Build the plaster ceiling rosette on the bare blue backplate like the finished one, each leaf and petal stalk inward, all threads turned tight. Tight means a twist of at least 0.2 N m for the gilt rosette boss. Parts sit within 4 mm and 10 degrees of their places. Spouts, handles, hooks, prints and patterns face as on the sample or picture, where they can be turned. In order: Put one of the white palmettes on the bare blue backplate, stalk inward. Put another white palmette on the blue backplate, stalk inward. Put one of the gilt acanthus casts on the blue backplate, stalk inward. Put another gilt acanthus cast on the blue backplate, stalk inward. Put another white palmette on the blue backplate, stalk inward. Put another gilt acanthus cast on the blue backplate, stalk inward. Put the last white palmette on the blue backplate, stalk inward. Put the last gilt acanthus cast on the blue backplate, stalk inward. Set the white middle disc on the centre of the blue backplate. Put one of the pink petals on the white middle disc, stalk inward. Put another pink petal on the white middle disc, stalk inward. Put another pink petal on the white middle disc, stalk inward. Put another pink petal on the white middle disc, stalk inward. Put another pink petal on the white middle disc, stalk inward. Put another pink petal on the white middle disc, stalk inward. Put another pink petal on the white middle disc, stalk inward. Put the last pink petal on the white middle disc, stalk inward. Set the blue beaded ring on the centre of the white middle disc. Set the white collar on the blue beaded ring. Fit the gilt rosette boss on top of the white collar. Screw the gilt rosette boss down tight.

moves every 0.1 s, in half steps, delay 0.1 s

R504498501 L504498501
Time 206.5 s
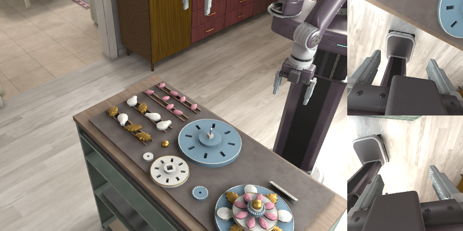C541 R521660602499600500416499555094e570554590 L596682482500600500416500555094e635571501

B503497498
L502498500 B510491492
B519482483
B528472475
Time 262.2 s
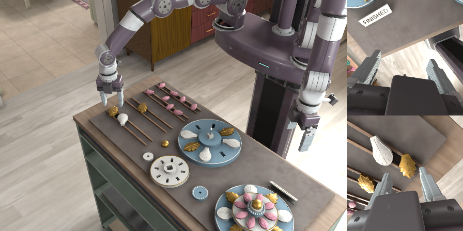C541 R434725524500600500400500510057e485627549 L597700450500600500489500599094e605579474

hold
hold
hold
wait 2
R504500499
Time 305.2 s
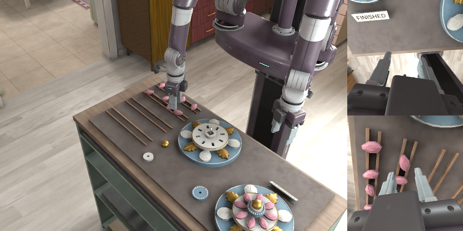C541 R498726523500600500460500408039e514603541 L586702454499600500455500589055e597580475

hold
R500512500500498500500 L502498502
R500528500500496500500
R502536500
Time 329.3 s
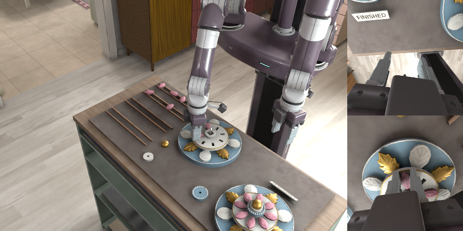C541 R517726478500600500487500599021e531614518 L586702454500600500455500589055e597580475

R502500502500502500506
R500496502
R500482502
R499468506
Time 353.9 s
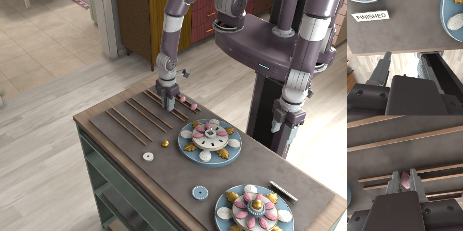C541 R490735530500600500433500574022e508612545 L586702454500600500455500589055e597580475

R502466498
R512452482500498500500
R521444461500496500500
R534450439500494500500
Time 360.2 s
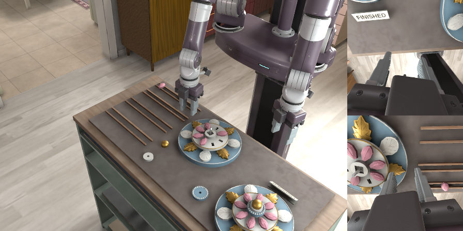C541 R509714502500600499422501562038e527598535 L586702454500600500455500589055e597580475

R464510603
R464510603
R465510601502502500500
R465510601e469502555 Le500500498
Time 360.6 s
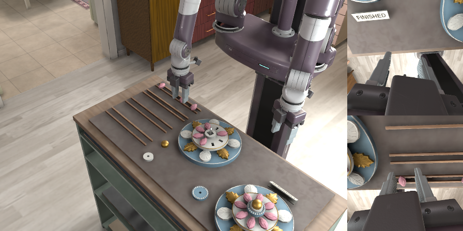C541 R502717524500600499422501563038e520596545 L586702454500600500455500589055e597580475

R465510601500502500500
R465510601
R465512601502502502500
R465514601
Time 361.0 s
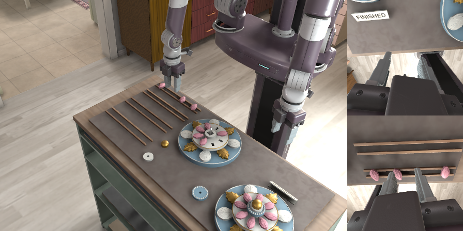C541 R494719545501600499423501564038e513596558 L586702454500600500455500589055e597580475

R466514597502502500500
R470516584
R475518569
R483520548502500502500
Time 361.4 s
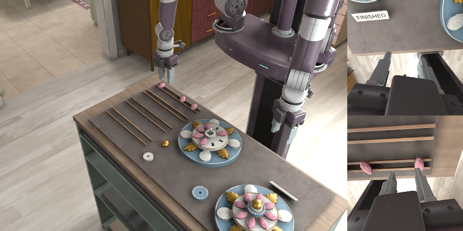C541 R487722564501600499424501565038e506598570 L586702454500600500455500589055e597580475

R493518527
R498510512
hold
hold
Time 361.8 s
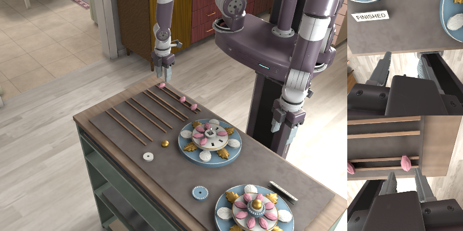C541 R484726571500600500424500565038e502601575 L586702455500600500455500589055e597580475

hold
R499512504
R497528506
R497536506
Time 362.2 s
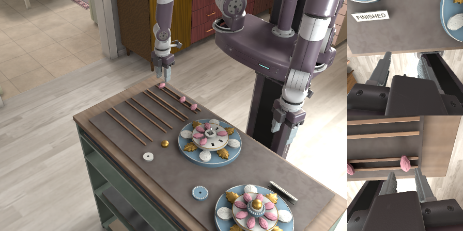C541 R484727571500600500424500565038e502602575 L586702454500600500455500589055e597580475

R500534502
R502524500
R502514500
hold
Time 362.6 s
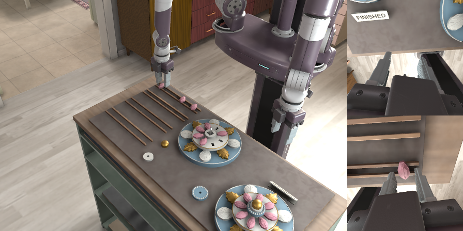C541 R484734572500600500424500565038e498609574 L586702454500600500455500589055e597580475

R502500502
R502498502500500500496
hold
R502498500500500500496
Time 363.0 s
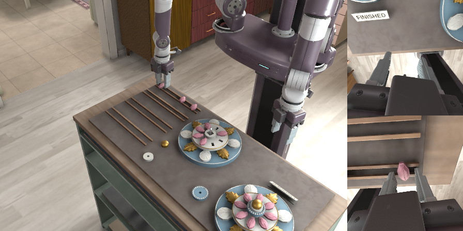C541 R484735572500600500424500565034e498609574 L586702455500600500455500589055e597580475

hold
R502498500500500500496
hold
R502498500500500500496
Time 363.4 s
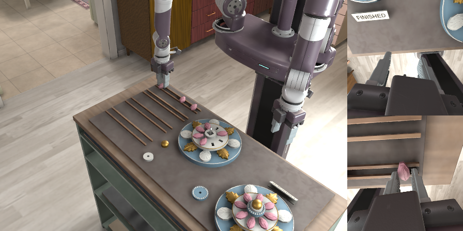C541 R484735572500600500424500565026e498609574 L586702454500600500455500589055e597580475

hold
R502498502500500500496
hold
R502496500500500502496
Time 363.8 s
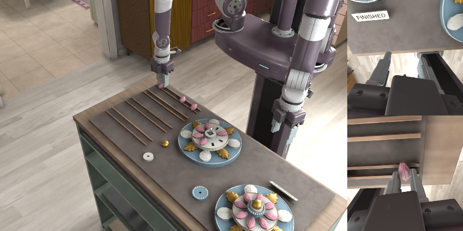C541 R484735572500600500424500565022e498609574 L586702454500600500455500589055e597580475

R502482500500500502505
R504464499
R516452481
R532448459
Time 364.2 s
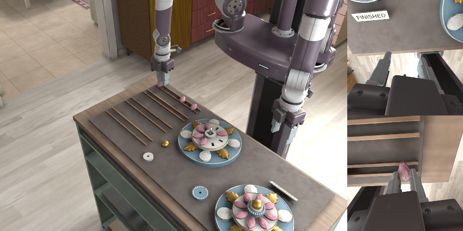C541 R484731572499600500424499565021e500606574 L586702455500600500455500589055e597580475

R547456435500498498500
R558468419
R563480412
R563486412498498500500
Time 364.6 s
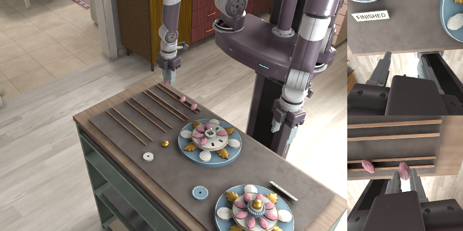C541 R492722559499600501424499565021e509598565 L586702454500600500455500589055e597580475

R563486412
R564488410498498500500
R564488408
R564488408498498498500
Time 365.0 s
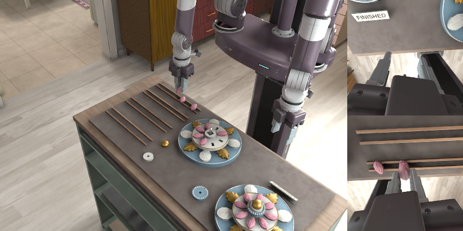C541 R505719540499600501423499564021e520595552 L586702454500600500455500589055e597580475

R566488411498498498500
R564488410
R564488410
R564488408498498500500
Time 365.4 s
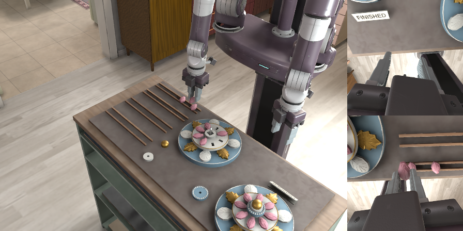C541 R519717521499600501422499563021e531594542 L586702454500600500455500589055e597580475

R566490411
R563492414498498498500
R555496421
R545502433
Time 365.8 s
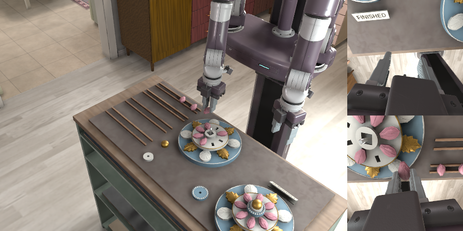C541 R532715502499600501422499562021e541596533 L586702454500600500455500589055e597580475

R533508455
R519512477
R508508491498498500500
hold
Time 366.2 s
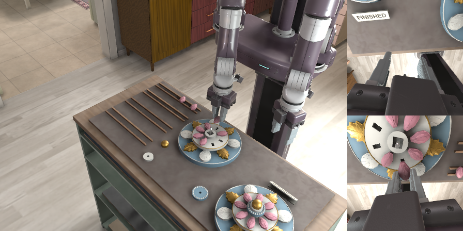C541 R539716491500600501422500562021e545600528 L586702454500600500455500589055e597580475

hold
R500516502
R500532500
R500534500
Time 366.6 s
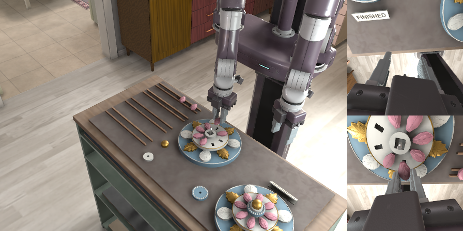C541 R539718491500600500421500561021e545602527 L586702454500600500455500589055e597580475

R500528502
R500520502
R499514504
R501514504
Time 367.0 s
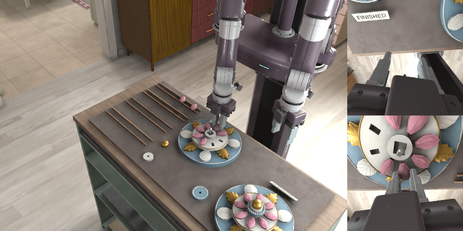C541 R539724490500600500421500561021e545607524 L586702454500600500455500589055e597580475

R500518502500498500500
R500512502
hold
hold
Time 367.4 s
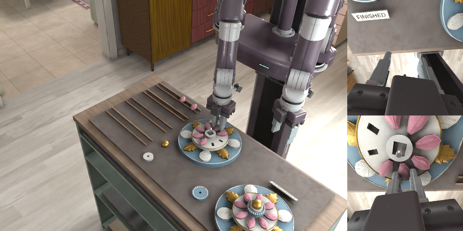C541 R539726490500600500421500561021e545608523 L586702455499600500455500589055e597580475

R500516502500500498504
R500518502
hold
hold
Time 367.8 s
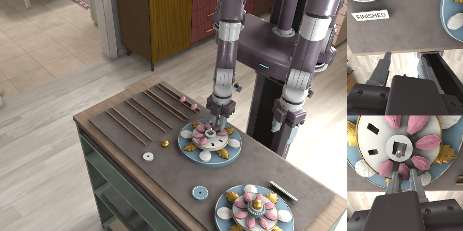C541 R539726490500600499421500561021e544608523 L586702455499600500455500589055e597580475

R500518502
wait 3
R500508502502500500505
R500500502
R502498502
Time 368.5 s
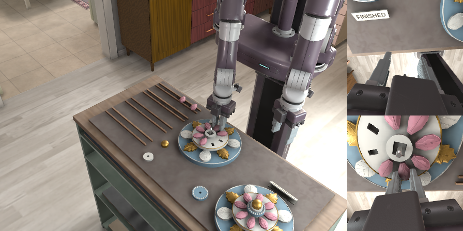C541 R539726490499600500421500561021e545608524 L586702455499600500455500589055e597580475

R502498502500502500500
hold
hold
hold
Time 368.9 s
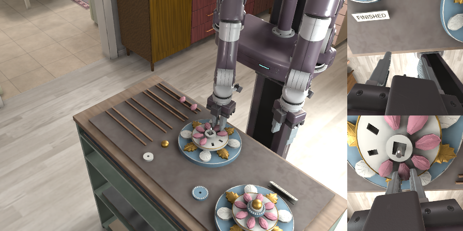C541 R539726490500600500421499562021e545608524 L586702454500600500455500589055e597580475

hold
R500502500
R500504500
hold
R500502502500500500510
R500500502500500500506
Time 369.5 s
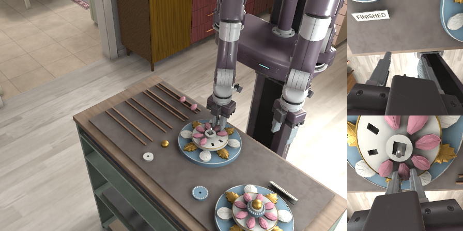C541 R539726490500600500421500562021e545608523 L586702455500600500455500589055e597580475

hold
hold
R501496504
R502484502
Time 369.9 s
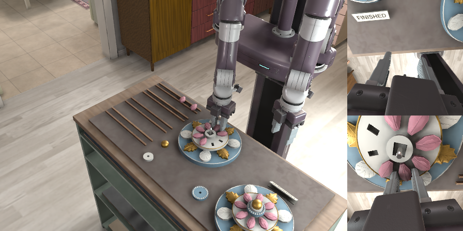C541 R539726490500600500421500562027e545608523 L586702454500600500455500589055e597580475

R499468506
R488460520500498500500
R477460538500498500511
R462476562500498500500
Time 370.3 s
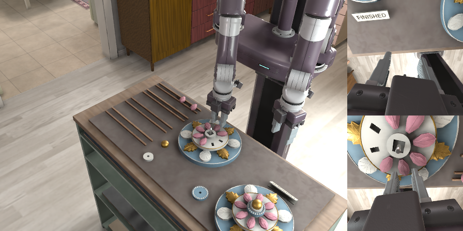C541 R539721492500600500421500561027e545603526 L586702454500600500455500589055e597580475

R452494581500498500500
R447506590500498498500
R446510592500498500500
R449512590502498500500
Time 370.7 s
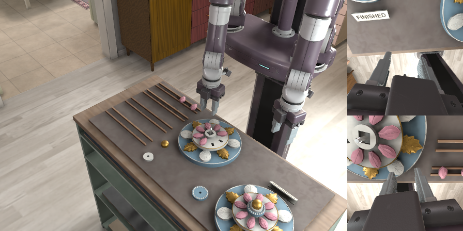C541 R529718507500600499420501560038e538598534 L586702454499600500455500589055e597580475

R449514586502496500500
R456518573
R464522560
R478522541
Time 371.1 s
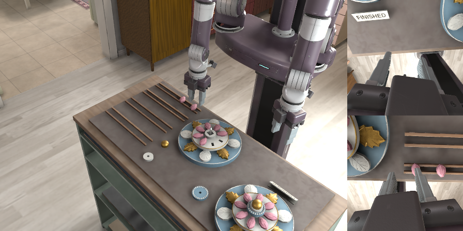C541 R518722524501600500419501558038e528598541 L586702454500600500455500589055e597580475

R490520522
R497512507
hold
hold
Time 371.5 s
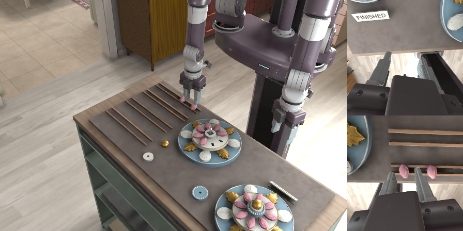C541 R515726529500600500419500559038e524601542 L586702454500600500455500589055e597580475

hold
R504514499
R505528497
R505534497e498534489 Le500500498
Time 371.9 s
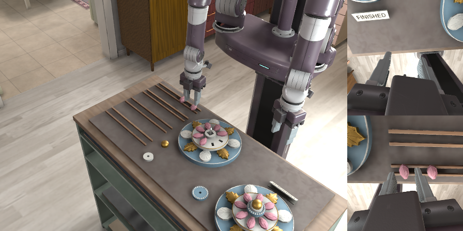C541 R515727529500600500419500559038e524602541 L586702454500600500455500589055e597580475

R502534498e500534498 Le501500496
R502526502e498526498
R501514504e500516502 Le500500498
hold
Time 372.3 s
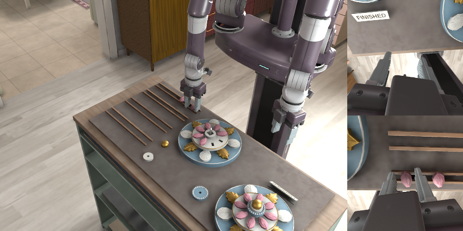C541 R516734528500600501419500559038e524609539 L586702454500600500455500589055e597580475

R500500500
hold
R500500502500498500496
hold
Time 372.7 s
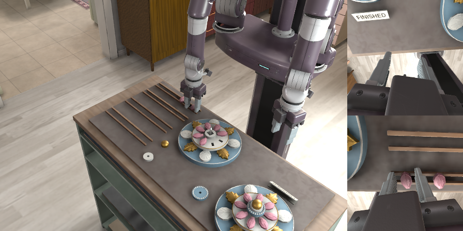C541 R516735528500600500419500558038e524609540 L586702454500600500455500589055e597580474

R502498502498500500496
hold
R502498502500500500496
hold
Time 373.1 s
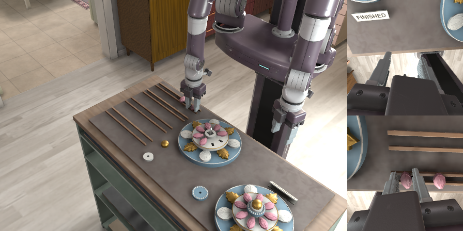C541 R516735528500600500419500558026e524609540 L586702454500600500455500589055e597580474

R500500502500500500496
hold
R500498502500500500496
hold
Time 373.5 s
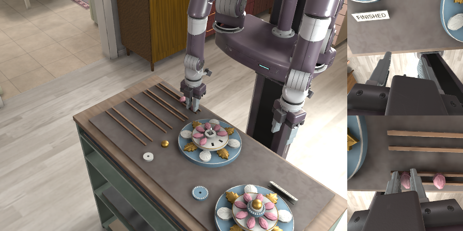C541 R516735528500600500419500558022e523609540 L586702454500600500455500589055e597580474

R502490502500500500496
R502476502500500502505
R504456491500494500500
R510440469500486500500
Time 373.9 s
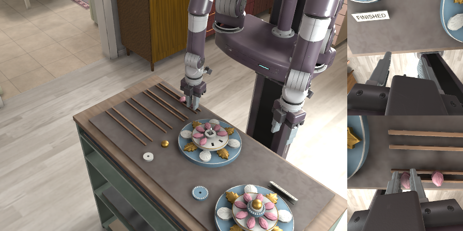C541 R516732528500600500418500558021e524607541 L586702454500600500455500589055e597580474

R514438446500478500500
R520446424500472500500
R523454409500468498500
R526460403500468498500
